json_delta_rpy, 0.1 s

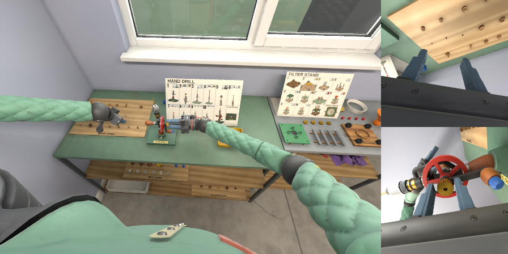R 689 298 146, -21 98 1, -7 -1 -100, 35. L 643 578 169, 55 10 -83, 31 90 32, 60. Base. Camera 136 27 896, 59 15 -79, 25 -97 0

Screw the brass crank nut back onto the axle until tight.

{"right": {"rotation": {"roll": 2.6, "pitch": -11.6, "yaw": -0.4}}}
